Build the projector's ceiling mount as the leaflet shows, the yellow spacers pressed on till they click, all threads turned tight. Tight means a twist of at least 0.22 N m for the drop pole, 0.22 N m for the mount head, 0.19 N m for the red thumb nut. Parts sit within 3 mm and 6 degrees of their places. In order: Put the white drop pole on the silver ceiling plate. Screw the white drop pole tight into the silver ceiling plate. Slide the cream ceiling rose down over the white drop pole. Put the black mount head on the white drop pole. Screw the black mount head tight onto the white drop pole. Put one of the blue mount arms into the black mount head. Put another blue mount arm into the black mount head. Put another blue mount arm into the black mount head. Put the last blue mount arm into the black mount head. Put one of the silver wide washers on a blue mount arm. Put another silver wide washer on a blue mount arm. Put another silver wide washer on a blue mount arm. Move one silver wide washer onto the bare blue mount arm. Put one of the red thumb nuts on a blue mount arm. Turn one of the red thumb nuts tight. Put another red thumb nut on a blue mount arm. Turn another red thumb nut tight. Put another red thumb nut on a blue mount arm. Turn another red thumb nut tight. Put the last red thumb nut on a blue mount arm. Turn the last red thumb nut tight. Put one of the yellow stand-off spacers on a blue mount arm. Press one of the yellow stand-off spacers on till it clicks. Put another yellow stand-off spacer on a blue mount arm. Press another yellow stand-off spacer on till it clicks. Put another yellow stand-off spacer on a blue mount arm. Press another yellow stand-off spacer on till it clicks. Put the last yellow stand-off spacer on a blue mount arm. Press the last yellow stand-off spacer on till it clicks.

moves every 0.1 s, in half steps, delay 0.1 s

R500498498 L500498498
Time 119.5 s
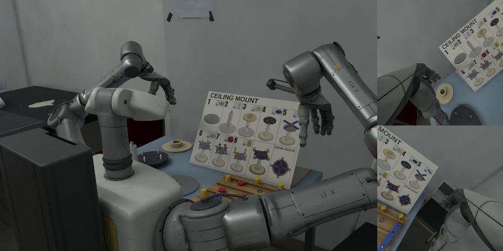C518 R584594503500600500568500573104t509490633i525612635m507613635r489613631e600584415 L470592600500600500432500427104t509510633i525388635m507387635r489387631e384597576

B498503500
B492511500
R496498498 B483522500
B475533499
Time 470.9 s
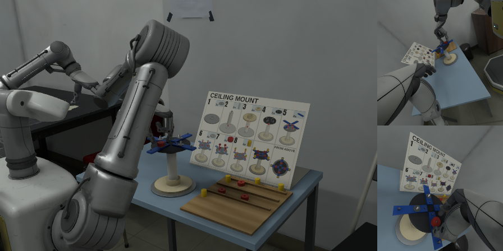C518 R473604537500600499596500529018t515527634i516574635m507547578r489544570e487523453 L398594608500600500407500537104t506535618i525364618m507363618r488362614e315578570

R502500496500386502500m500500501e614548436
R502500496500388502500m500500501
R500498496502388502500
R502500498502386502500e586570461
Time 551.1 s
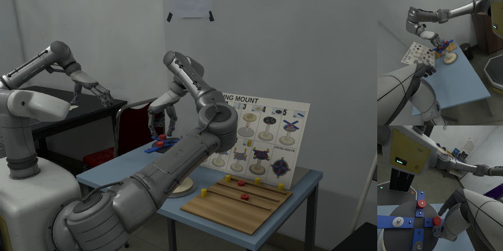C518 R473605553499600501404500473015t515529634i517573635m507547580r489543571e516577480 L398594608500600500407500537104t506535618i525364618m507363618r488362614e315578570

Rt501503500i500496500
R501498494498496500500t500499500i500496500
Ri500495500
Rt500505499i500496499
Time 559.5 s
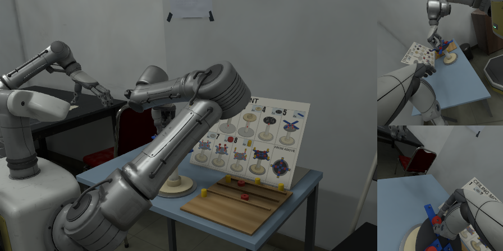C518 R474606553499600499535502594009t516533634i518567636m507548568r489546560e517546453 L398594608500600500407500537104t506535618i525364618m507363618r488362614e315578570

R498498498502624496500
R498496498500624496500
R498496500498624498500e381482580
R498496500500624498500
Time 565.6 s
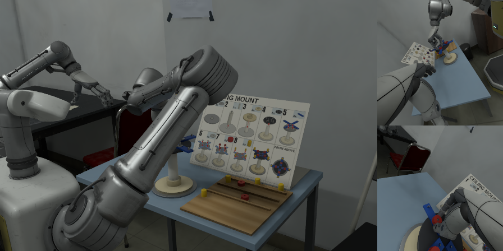C518 R474607553500600500536500593008t516534634i517566635m507549568r489546560e510538452 L398594608500600500407500537104t506535618i525364618m507363618r488362614e315578570

R498496498502516500500t505540480
Rt505540480
R498498498500502500500t505540480
Rt505540480
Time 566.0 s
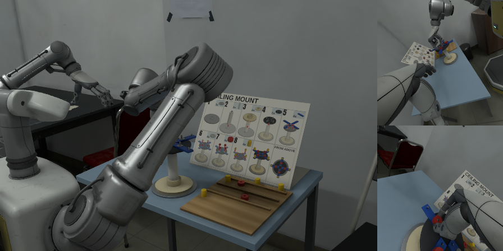C518 R474607553500600500544500590008t516534634i517566635m507549568r489546560e507536453 L398594608500600500407500537104t506535618i525364618m507363618r488362614e315578570

Rt505540480
Rt505540480
Rt505540480
Rt505540480
Rt505540480
R500496498500508500500t505540480i507462479
R500496498500518500500t505540480
R498498498500522500500t505540480
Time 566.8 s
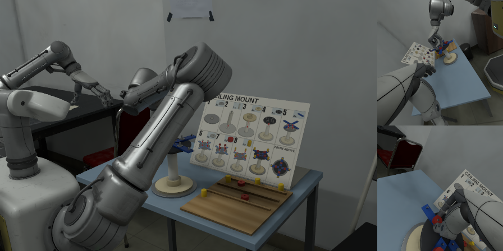C518 R474607553500600500547500588008t516534634i518566635m507549568r489546560e507536453 L398594608500600500407500537104t506535618i525364618m507363618r488362614e315578570

R498498498500522500500t505540480
R500496496500516500500t505540480
Rt505540480
Rt505540480
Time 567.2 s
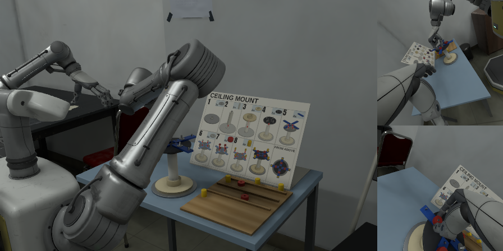C518 R474607553500600500557500582008t516534634i518566635m507549568r489546560e503534455 L398594608500600500407500537104t506535618i525364618m507363618r488362614e315578570

Rt505540480
Rt505540480
Rt505540480
Rt505540480
Rt505540480
Rt505540480
Rt505540480
Rt505540480
Rt505540480
Rt505540480
Rt505540480
Rt505540480
Rt505540480
R500496498502504500500t505540480
R500496498502514500500t505540480e481492508
R500496496500520500500t506540480
R500496496500524500500t506540480
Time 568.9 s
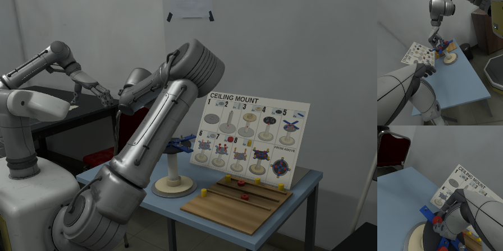C518 R474607553500600500560500580008t516534634i518566635m507549568r489546560e502534455 L398594608500600500407500537104t506535618i525364618m507363618r488362614e315578570

R500496498500520500500t506540480
Rt506540479
Rt506540480
Rt506540480
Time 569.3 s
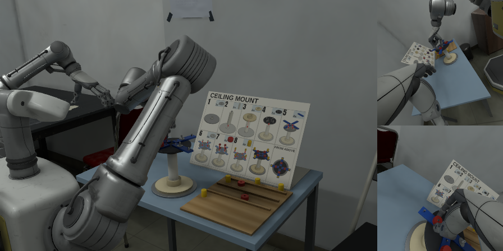C518 R474607553500600500569500572008t516534634i518566635m507549568r489546560e499532457 L398594608500600500407500537104t506535618i525364618m507363618r488362614e315578570

Rt506540480
Rt506541479
Rt506541479
Rt506540479
Rt506540479
R500496496500506500500t506540480
R500496496500514500500t506540480
R500496496500520500500t506540480
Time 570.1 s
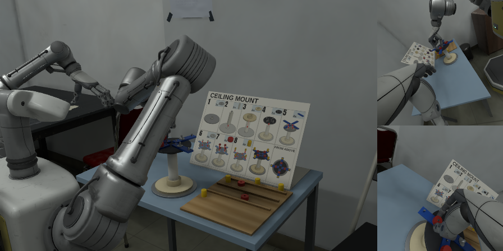C518 R474607553500600500571500571008t516533634i518566635m507549568r489546560e498532457 L398594608500600500407500537104t506535618i525364618m507363618r488362614e315578570

R498496496500524500500t506541480
R498496496500520500500t506541480
Rt506540480
Rt506540480
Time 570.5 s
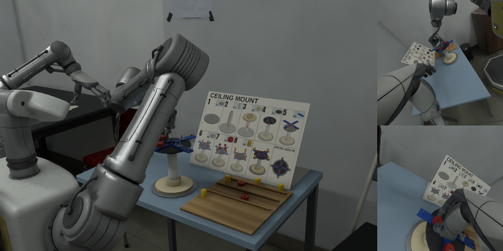C518 R474607553500600500579500561008t516534634i518566635m507549568r489546560e495531459 L398594608500600500407500537104t506535618i525364618m507363618r488362614e315578570

Rt506540480
Rt506540480
Rt506540480
Rt506540480
Rt506540480
Rt506540480
R500496498500506500500t506540480
R500496498500514500500t506540480
R498494498500522500500t506541480
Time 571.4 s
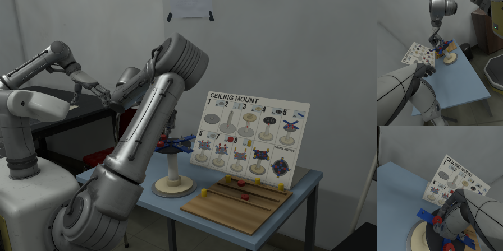C518 R474607553500600500580500560008t516533634i518566635m507549568r489546560e494531460 L398594608500600500407500537104t506535618i525364618m507363618r488362614e315578570

R498496496500524500500t506541480
R500496496500520500500t507541479
Rt507540479
Rt507540479
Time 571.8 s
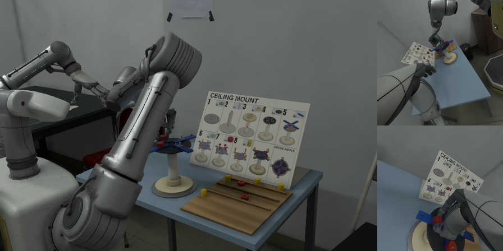C518 R474607553500600500587500549008t516534634i518566635m507549568r489546560e491530462 L398594608500600500407500537104t506535618i525364618m507363618r488362614e315578570

Rt507540480
Rt507540480
Rt507540480
Rt507541480
Rt507541480
Rt507540480
R500496496500508500500t507540480
R500496496500516500500t507541480e479496512
R500496498500520500500t507541480
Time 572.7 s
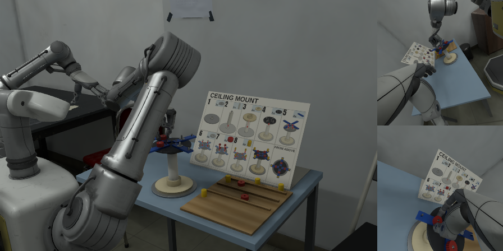C518 R474607553500600500588500547008t516533633i518566635m507549568r489546560e490530463 L398594608500600500407500537104t506535618i525364618m507363618r488362614e315578570

R498496498500524500500t507541480
R500496498500520500500t507541479
Rt507541479
hold
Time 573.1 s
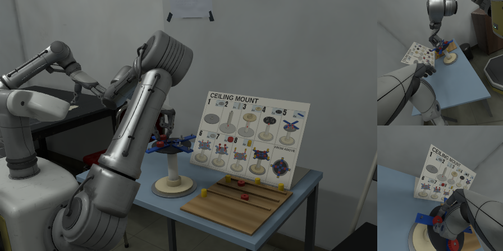C518 R474607553500600500594500534008t516533634i518566635m507549568r489546560e486530465 L398594608500600500407500537104t506535618i525364618m507363618r488362614e315578570

R500496496500504500500
hold
hold
R498496498500510500500
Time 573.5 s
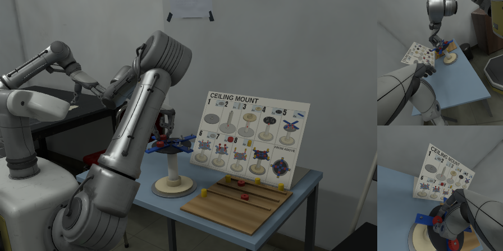C518 R474607553500600500594500533008t516533634i519566635m507549568r489546560e486530465 L398594608500600500407500537104t506535618i525364618m507363618r488362614e315578570

R498496498500520500500
R500496498500524500500
R500496496500524500500
hold
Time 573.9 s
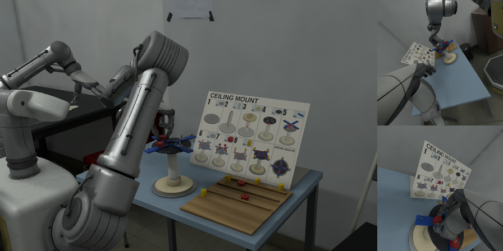C518 R474607553500600500597500524008t516533634i519566635m507549568r489546560e483530467 L398594608500600500407500537104t506535618i525364618m507363618r488362614e315578570

hold
hold
hold
hold
R500496498500512500500
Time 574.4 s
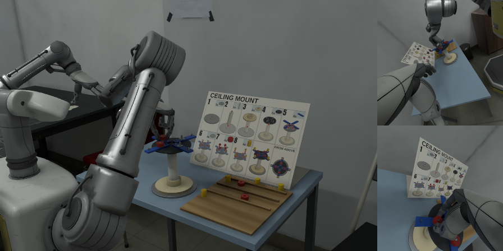C518 R474607553500600500598500519008t516533634i519566635m507549568r489546560e482530468 L398594608500600500407500537104t506535618i525364618m507363618r488362614e315578570

R500496498500522500500
R498496496500526500500
R498496496500524500500
hold
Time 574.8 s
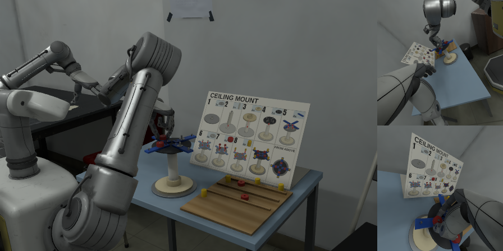C518 R474607553500600500600500506008t516533634i519566635m507549568r489546560e480530470 L398594608500600500407500537104t506535618i525364618m507363618r488362614e315578570

R500496498500508500500
hold
hold
hold
R500496496500510500500
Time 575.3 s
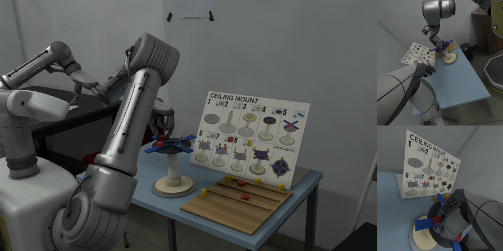C518 R474607553500600500600500502008t516533634i519566635m507549568r489546560e478531471 L398594608500600500407500537104t506535618i525364618m507363618r488362614e315578570

R500496496500520500500
R500496498500524500500
R498496496500524500500
R498496496500516500500e479504514
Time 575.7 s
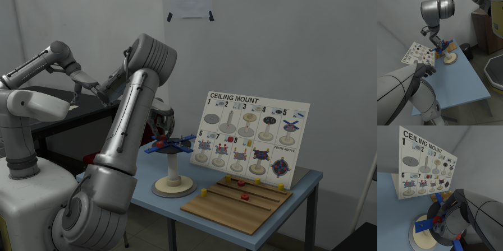C518 R474607553500600500600500493008t516533634i519566635m507549568r489546560e476531473 L398594608500600500407500537104t506535618i525364618m507363618r488362614e315578570

hold
hold
hold
hold
R500494498t505522492i502480492
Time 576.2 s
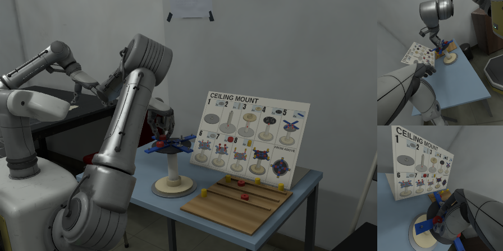C518 R474607553500600500599500488008t516533634i519566635m507549568r489546560e474531474 L398594608500600500407500537104t506535618i525364618m507363618r488362614e315578570

Rt500499500i500499500
R500492496i500501500
R500492498502500500500i499501500
R500492496502478500500t500501500
R500492496500450500500t500500499i500500499
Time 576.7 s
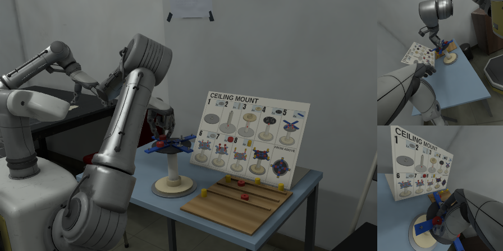C518 R474606553500600500599500487012t515530634i519568636m507549568r489546560e474531473 L398594608500600500407500537104t506535618i525364618m507363618r488362614e315578570

R500494496500426500500t499496499i500504499m500500501
R500498496500410500500t499495500i498507500m500499506r500498505
R500498496502404500500t500497501i498505501r500499506e587508443
R500500496502402502500m500500506r500499506
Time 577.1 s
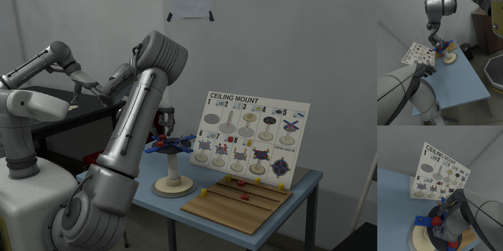C518 R474605553500600499594500534017t515528633i519572635m507548570r489546562e486529465 L398594608500600500407500537104t506535618i525364618m507363618r488362614e315578570

R498502498500402502500i499499500m500500506r500499506e597532448
R500504498500402502500m500499506
R500504496502414502500m499500502r500499503e579542465
R502504496502432502500m499500502
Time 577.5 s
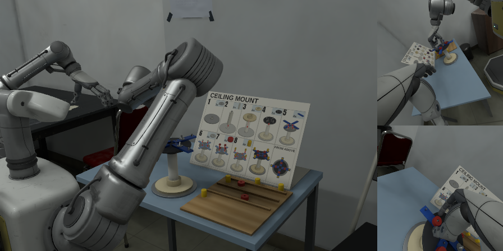C518 R473606553501600499543501590018t515527634i517574635m507547579r489544570e508537452 L398594608500600500407500537104t506535618i525364618m507363618r488362614e315578570

R500502498502460502500
hold
hold
R500498496502500500500
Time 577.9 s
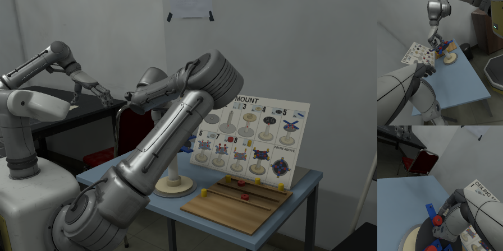C518 R474607553500600500520500598018t515527634i517574635m506547580r490543571e513540451 L398594608500600500407500537104t506535618i525364618m507363618r488362614e315578570

R500498496
R500498496500500500500
hold
hold
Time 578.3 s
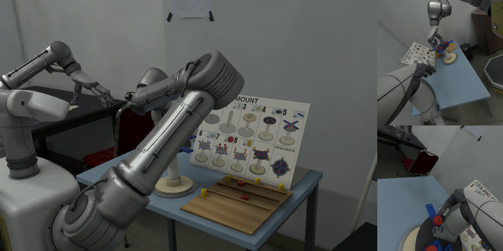C518 R474607553500600500520500598018t515527634i517574635m506547580r490543571e513540450 L398594608500600500407500537104t506535618i525364618m507363618r488362614e315578570

hold
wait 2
R500500498
hold
hold
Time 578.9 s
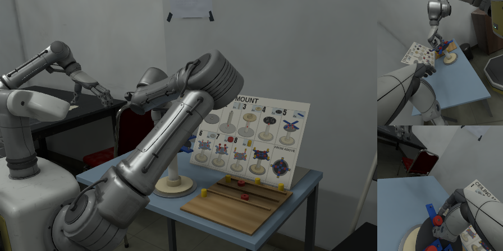C518 R474607553500600500520500598018t515527634i517574635m506547580r490543571e513540450 L398594608500600500407500537104t506535618i525364618m507363618r488362614e315578570

hold
Rt501503500i500497500
R500500498t501505500i500495500
hold
Rt501504500i500495500
Rt500499500i500495500
Rt501507498i501493498
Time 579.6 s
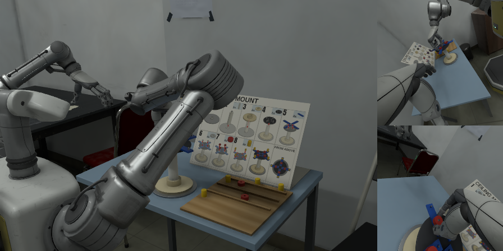C518 R474607553500600500520500598011t515531634i517569636m506547580r490543571e513540451 L398594608500600500407500537104t506535618i525364618m507363618r488362614e315578570

Rt502524492i503477491m500500497r500500498
Rt505539483i507464482r500500497
Rt505542480i508461479m500500497r500500497
Rt505539482i508463481m500500497r500500497
Rt505539482i508462480m500500497r500500497
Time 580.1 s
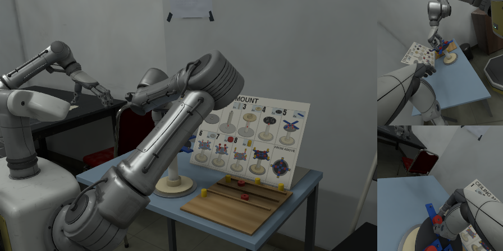C518 R474607553500600500520500598008t516533634i517567635m506547577r490543568e513540451 L398594608500600500407500537104t506535618i525364618m507363618r488362614e315578570

Rt505541480i508460478m500500497r500500497
Rt505541480m500500497r500500497
R498496498500502500500t505541480m500500497r500501497
R498496498500512500500t505541480m500500497r500501497
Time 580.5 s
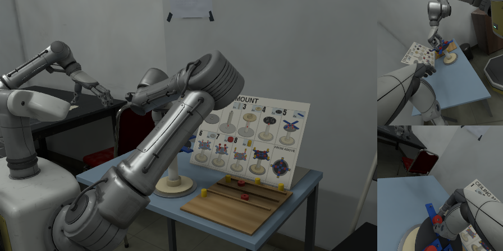C518 R474607553500600500520500598008t516534634i517567635m507548573r490544564e513540450 L398594608500600500407500537104t506535618i525364618m507363618r488362614e315578570

R496498498500524500500t505541480m500500497
R496496498500530500500t505541480m500500497r500501498
R498498498500530500500t505541480m500501497
R498498498500520500500t505541480r499502499
